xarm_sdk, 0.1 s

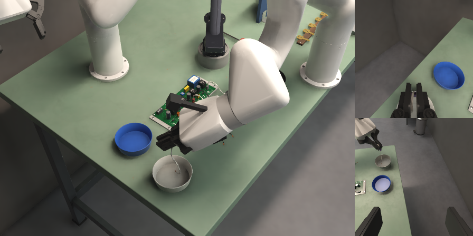R 342 -432 328, 57 42 -71, 65 -76 7, 89. L 469 -100 157, 6 -82 -57, -100 -7 0, 7. Camera 1063 -24 897, -67 -6 -74, -7 100 -2
right.set_servo_cartesian([342.0, -431.9, 328.1, 174.1, -44.5, 44.9])
right.set_gripper_position(850)
left.set_servo_cartesian([468.8, -99.9, 156.7, -179.7, -55.0, -86.1])
left.set_gripper_position(67)

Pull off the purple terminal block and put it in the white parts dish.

left.set_servo_cartesian([467.1, -98.5, 113.9, -180.2, -54.0, -85.2])
left.set_gripper_position(4)
